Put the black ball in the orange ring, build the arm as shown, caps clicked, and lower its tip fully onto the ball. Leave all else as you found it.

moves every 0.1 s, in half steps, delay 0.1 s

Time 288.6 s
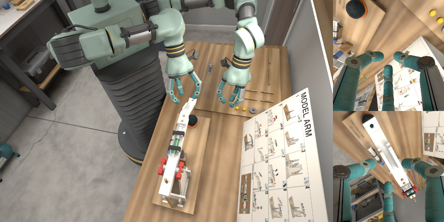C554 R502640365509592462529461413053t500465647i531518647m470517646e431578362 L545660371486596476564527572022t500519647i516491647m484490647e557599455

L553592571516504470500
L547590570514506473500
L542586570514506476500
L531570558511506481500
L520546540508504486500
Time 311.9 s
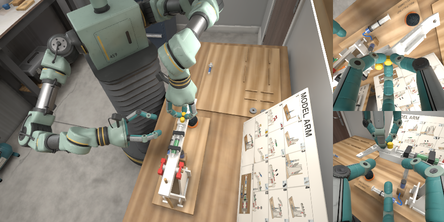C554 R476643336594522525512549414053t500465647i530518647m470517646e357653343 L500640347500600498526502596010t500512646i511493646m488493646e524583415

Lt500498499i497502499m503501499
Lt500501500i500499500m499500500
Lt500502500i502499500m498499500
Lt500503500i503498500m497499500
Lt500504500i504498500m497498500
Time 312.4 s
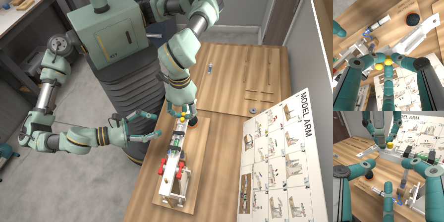C554 R476643336594522525512549414053t500465647i530518647m470517646e357653343 L500640347500600498526502596015t500514647i513492647m486492646e524583415

Lt500505500i504498500m496498500
Lt500504500m498499500
Lt500503500i502499500m499499500
hold
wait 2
L500492504
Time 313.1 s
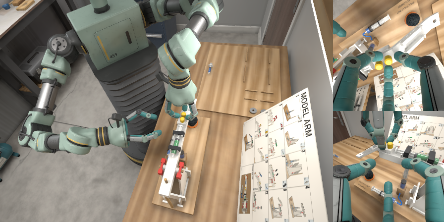C554 R476643336594522525512549414053t500465647i530518647m470517646e357653343 L500640347500600498526502596024t500520647i517490647m483490646e524583415

L500486504
L500472504
L501462503
L501460503
L501468503
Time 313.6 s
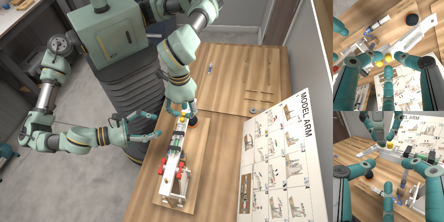C554 R476643336594522525512549414053t500465647i530518647m470517646e357653343 L500636347500600498526502596025t500520647i517490647m483490646e523581415

L501480505
hold
hold
hold
hold
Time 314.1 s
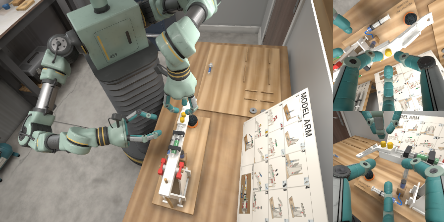C554 R476643336594522525512549414053t500465647i530518647m470517646e357653343 L500632347500600498526502596025t500520647i517490647m483490646e522579415

R503500507495500497500t500508500i492495500m507497501 L499498502t500495500i496503500m504502500
R505506508489500496500t500512500i489493500m510495501 L498498499
R512516512478502489500t500512500i489493500m510495500 L498500496t500495500i496503500m504502500
R515524514470504484500t500512500i489493500m511493500 L499500495t500495500i495503500m504503500
R519530516464504483500t500503499i496498498m504497498 L498502492t500495500i495502500m504503500
R519532518462504482500t500511496i486492493m514491493 L499502490t500495500i495502500m504503500
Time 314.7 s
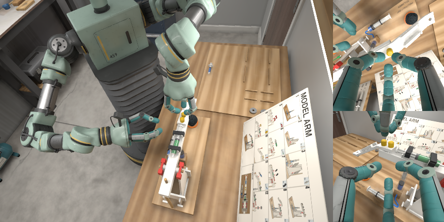C554 R477646337596520522513539409028t500479647i519511647m480512647e357656344 L500632346500600498526502596014t500515647i513493647m487492647e521579415

R519532518459506483500t500505500i495497500m505497500 L497502489501500498500t500495500i495503500m505502500
R519532518459506483500t500502501i498499501m501500501 L497500489t500495500i495503500m505502500
R520532517457508482500t500500502i502501503m499501503 L496500491t500495500i495503500m505502500
R522534518457508482500t500507497i491495496m509495496 L498500492500500500500t500496500m505503500
R523534521458508484500t500501501i500500501m501500501 L499500495t500496498i495503497m504503498
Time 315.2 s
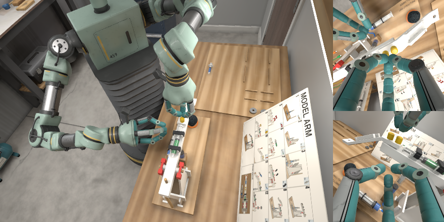C554 R482654340599511513512505401013t500485646i512507646m487507646e358666350 L499633342500600499526501596000t500507648i507496648m493495647e517580411

R521534519457508486500t500506497i492496496m507496496 L499500497t500494497i493505496m506504496
R521532519459510487500t500497502i504503502m496503502 L500500500m506504496
R520532517459510487500 L501500503500500500500
R520532517461512488500t500496502
R522532518461512488500
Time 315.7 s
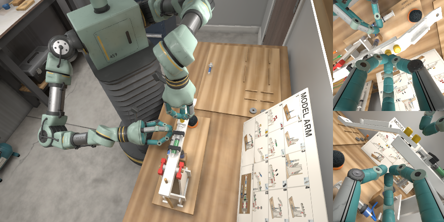C554 R486661343600502504504473404009t500487646i510506646m489506646e360674355 L499634341500600499526501597000t500507647i506496648m493496647e516581410

R527530516462512489500m499500501
R537526515466510491500
R552516510475508495500 Li493504496
R566508507486504496500
R575502503
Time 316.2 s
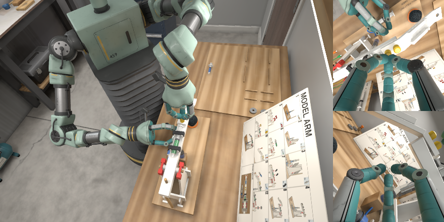C554 R493667345600496497495452413012t500486647i511507646m488507647e366682360 L499634341500600499526501597000t500507647i506496648m493496647e516581410

R577498499
R572494501 Li494503497
R562492502
R541492501 Lt500495498
R522492502
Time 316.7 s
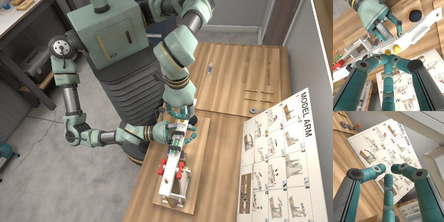C554 R508667345600495497494450414012t500486647i511507646m488507647e381683360 L499634341500600499526501597000t500507647i506496648m493496647e516581410

R508492502 L498496503t500496497m506503497
hold
hold
hold
hold
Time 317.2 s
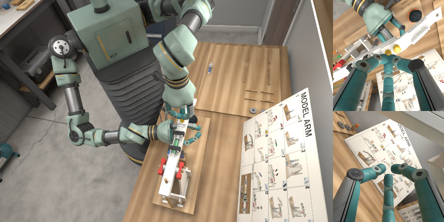C554 R511667345600495497494450414012t500486647i511507646m488507647e384683360 L499634341500600499526501597000t500507647i506496648m493496647e516581410

hold
hold
R498496503 L498498503
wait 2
R497490505 L498506503m505503497
R499486506 L498512503
R499486506 L498516503
R500490504 L498516503
R500490504 L498514503
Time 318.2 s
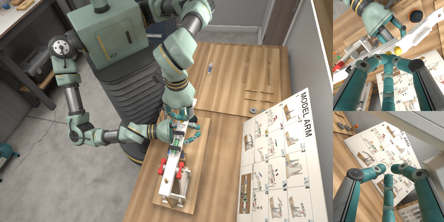C554 R511665345600495496494450414012t500486647i511507646m488507647e384683360 L499636341500600499526501597000t500507647i506496648m493496647e516582410

R500490504 L500512504
R500488504 L500510504
R500488504i502501501 L500514504
R501486503 L501518503
R501486503i506502502 L502520504t500493497i491504495m508504496
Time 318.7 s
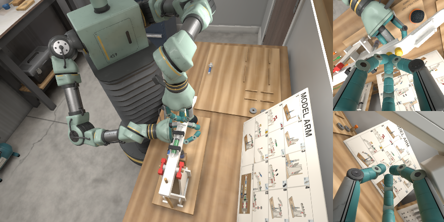C554 R511665345600495497494450413009t500486647i508505645m488507647e384683360 L498637341500600499526501597000t500507647i506497647m493496647e517583410

Ri508503502 L502520504m509504496
Ri510504503 L501518505t500492497
R501490503499502502500i512504503 L500510504i491505495
R502494501i513505504 L500502504
R501498503i514506504 L500496504
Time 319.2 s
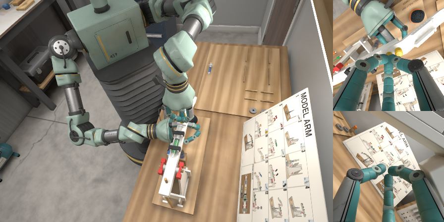C554 R511664345600493496493450413008t500486647i507505645m488507647e384684361 L499637341500600499526501597000t500507647i506496647m493496647e517583410

R501502503i514506504 L500490504
Ri512505503 L500488504t500492496m509505495
L502486508i490506495
L506488525
Ri501501500 L510492541
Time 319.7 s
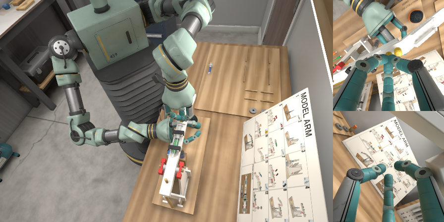C554 R511665345600494496493450414018t500486647i520510649m488507647e385684361 L499635342500600499526501597000t500506647i506496648m494496647e517581411

Ri498500499 L510500538i490506494m509506495
Ri496499499 L506508525t500491496i489507493m510506494
R501498503i495498498 L504510509t500490495i488508492m511507493
R499494502i496498499 L501512503t500492496i491506494m509505495
Ri497498499 L499512502
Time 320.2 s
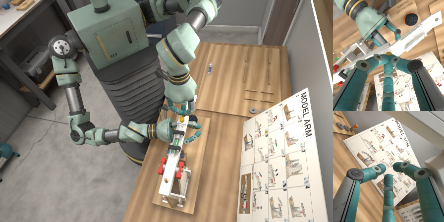C554 R511665345600495496494450414014t500486647i515508647m488507647e385684361 L500636346500600499526501597000t500506647i506496648m494496647e522581414

R498488503i498499500 L498514503
R500486504 L500516504
Ri502502501 L500518504
R501486503i505503501
Ri508504502
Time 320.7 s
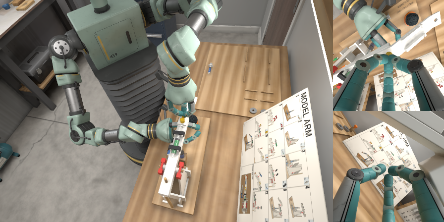C554 R511665345600494496493451413007t500486647i505504644m488507647e385684361 L500638346500600499526501597000t500507647i506496647m494496647e523582414

R502490501i510504503 L498506503
R502494501i513505504 L498500503
R502498501i514506504 L498494503
R499502502i514506504 L498490503
Ri512506503 L500488504
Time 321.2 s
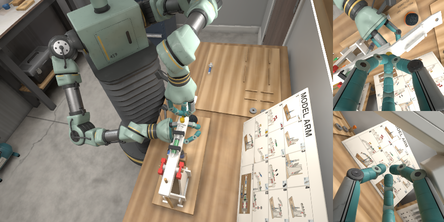C554 R511665345600493496493450414011t500486647i511506646m488507647e385684361 L500637346500600499526501597000t500506647i506496647m494496647e522582414

R499502502 L500482504
R499506502i505503501 L500466504
R500510504i501501500 L498452503
R498510503i499500500 L498458503i489507494m510506494
Ri497499500 L498474503t500491495i488508493m511507493
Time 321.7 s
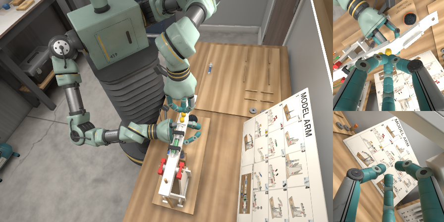C554 R511666345600494496493450414017t500486647i520511648m488507647e385684361 L500631346500600499526501597000t500506647i506496647m494496647e521579415

Ri496498499 Lt500490495i487508492m512507493
Ri495498499 Lt500489494i486509491m513508492
Ri496498499 Lt500491496i489507493m510506494
Ri496498499 Lt500495498i494504497m505503497
L500498504t500496498
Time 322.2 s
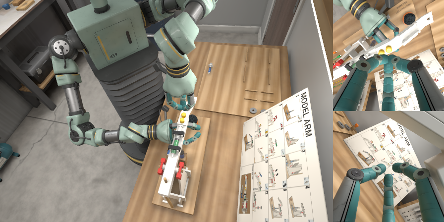C554 R511667345600495496494450414013t500486647i514508647m488507647e384684361 L500629346500600499526501597000t500506647i506496648m494496647e519577415

R500498504 L514498508500498500500t500499498i497502497m502501498
R500502504 L533498515500496500500t500507499i504497498m496498499
R492506505 L565498525498492499500t500513499i511494499m490494499
R483510506 L592498534497488498500t500513500i511493500m490494500
R464508506 L616498544497486498500
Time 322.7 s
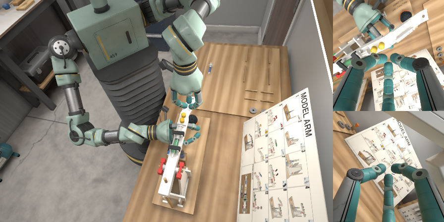C554 R510668345600495496494450414012t500486647i512507647m488507647e383684361 L509629349501600498522501597017t500517646i513492646m486492646e525577419

R445504507 L629498549495484497500t500503500i504498500
R429500506e431496498 L634498549495484497500
R418494505502498501500e422490498 L632498548495484497500t500499500i500501500
R424486499511498504500e430484493 L632498548497484498500
R437474488522496506500e445474483 L634498549498484496500
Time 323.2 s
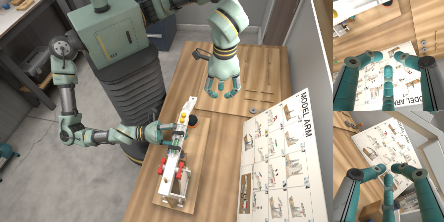C554 R497669345600495496494451413012t500486647i512507647m488507647e372684361 L535629358502600495512504599024t500520646i517490647m483490647e536578430

R455462478538494511500e467466473 L638498550495484497500
R470450468551492516500e486454461 L640498551495482497500
R475440469562492521500e493444454 L632506548495482497500
R474434470569490525500e497436450 L621518544495484497500
R467432478572488524500e494434452 L603548538495484497500
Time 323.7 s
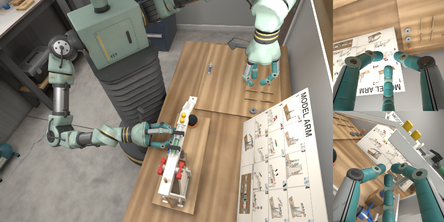C554 R489660339600507501502482402012t500486647i512507647m488507647e364677356 L564630368505600493499507600024t500520647i517490647m483490647e545581441

R462432486572488524500 L587576533495484497500
R456432499570486523500 L573602530495484497500
R452432506569484525500 L565612527495484497500
R456444511558486520500 L562620525495484497500
R466458510540490515500 L562624525494484499500
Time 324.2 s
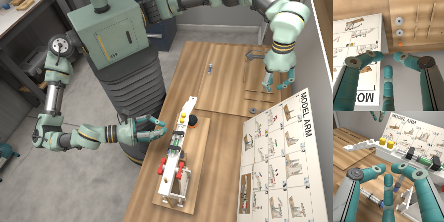C554 R480647338596521519510535407012t500486647i512507647m488507647e361663347 L583649375508599490488511599024t500520647i517490647m483490647e553592447

R480476509524494507500 L558620523494484499500
L557614522494484499500
L545592518494488499500
L535570516497490498500
L517540510
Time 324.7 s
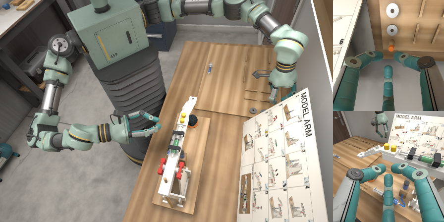C554 R477643339594522525511549414012t500486647i512507647m488507647e360659345 L595673379509599487477515596024t500520647i517490647m483490647e557608450

L506516506
hold
hold
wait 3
R497498501 L496496500
hold
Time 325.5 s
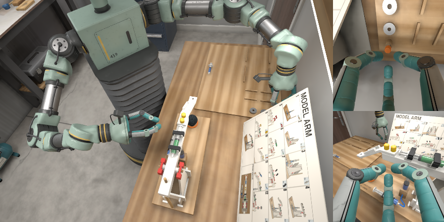C554 R477643339594522525512549413012t500486647i512507647m488507647e360659345 L597677380510599487475515596024t500520647i517490647m483490647e558611450

hold
R497498501
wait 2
L497500501
L497508501
L498520499
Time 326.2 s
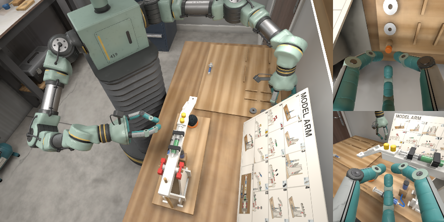C554 R476643339594522525512549413012t500486647i512507647m488507647e360659345 L597677379510599487475515596024t500520647i517490647m483490647e558611450

L499532497497500501500
L501536498
L501536498
L501530498
L499524497
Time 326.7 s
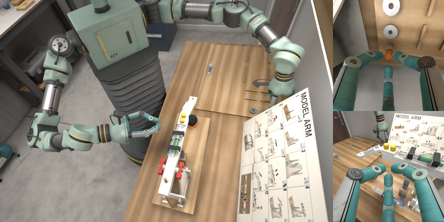C554 R477643339594522525511549413012t500486647i512507647m488507647e360659345 L597685379510599486475516596024t500520647i517490647m483490647e558615449

L500516500
L499508502
hold
hold
Lt500496500i496502500m504503500
Lt500495500i495503500
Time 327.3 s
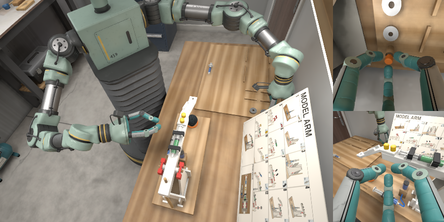C554 R476643339594522525512549413012t500486647i512507647m488507647e360659345 L598688378510598486475516596024t500520647i517490647m483490647e557618448

Lt500495500m505503500
Lt500495500i495503500m505503500
Lt500495500i495503500m505503500
Lt500499500i498501499m502501499
Lt500496498i494504496m506504496
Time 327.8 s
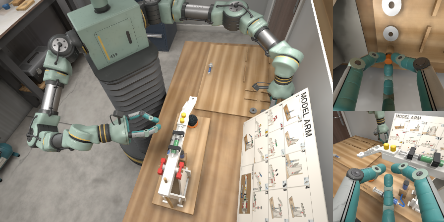C554 R476643339594522525512549413012t500486647i512507647m488507647e360659345 L598688378510598486475516596013t500514647i512493648m487493648e557618448

Lt500493495i490506493m511506493
Lt500491495i488507493m512506493
Li489506494m511506494
Lt500492496
hold
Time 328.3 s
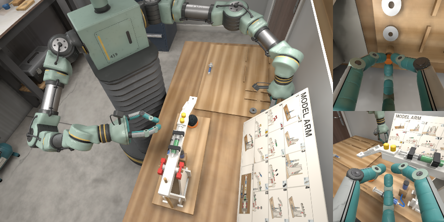C554 R477643339594522525512549413012t500486647i512507647m488507647e360659345 L598688378510598486475516596011t500513646i511494646m488493646e557618448

hold
R506508510489500498500t500505500i495497500m505497500 L496492502
R515524521479500497500 L496488502
R534550541459500494500t500505500 L496474502e496482488
R547570558442498488500t500505500i495497500m505497500 L498462503e496474488
R555584575429496483500t500505500i495497500m505497500 L497444501e494470490
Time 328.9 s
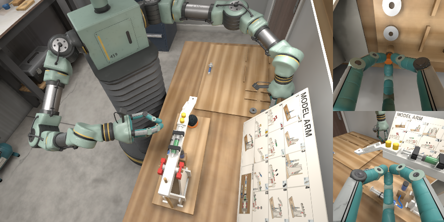C554 R479647341595523523512539409003t500491647i508505647m492505647e361661346 L598687378510598486475516596011t500513646i511494646m488493646e557617448

R556590582423492480500t500504498i494497497m506497497 L492434502500502500500
R553590590423490477500t500507496i491495494m509495494 L476428502500508500500
R550588592427488475500t500506497i493496496m507496496 L454432503503516499500
R547582593432486473500 L421436504503526499500
R548574587438486475500 L390442504504536500500
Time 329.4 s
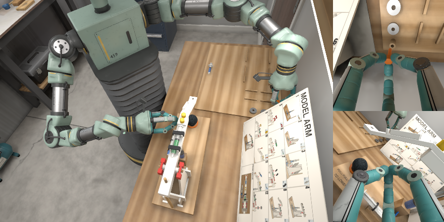C554 R492669360597518516520478405000t500493647i506504647m494504647e367677355 L593672378509599486481516597011t500513646i511494646m488493646e558606452

R556556571454488480500 L370444504503542502500
R564536552469492486500 L362446504503546502500
R576516533 L363448502502546501500
R582504523 L365448503502546501500
R578496518 L365448503502546501500
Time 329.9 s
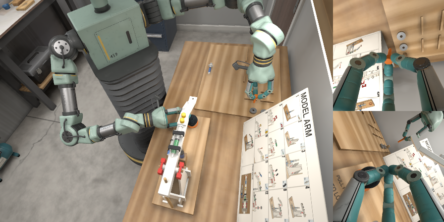C554 R504678373598511519522450416000t500493647i506504648m494504648e377683360 L569662378505599485509514599011t500513646i511494646m488493646e558599457

R565494516 L362446504501548503500
R542492511 L359446502501548503500
R522492506 L358446504501548503500e480462474
L362448501499546502500e477462468
R500494500t500505497 L368450503499544502500
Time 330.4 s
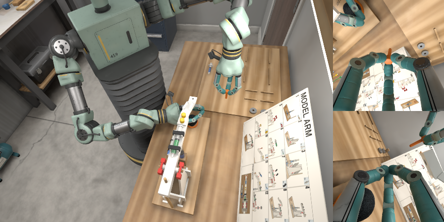C554 R518678376598511519522450416000t500493647i506504648m494504648e391684362 L540651378499599485542514590011t500513646i511494646m488493646e556592456

L372454503499542502500
Ri494497497 L381460504499540502500
L407478503499532502500
Rm506497497 L438498503500522500500
L468512502
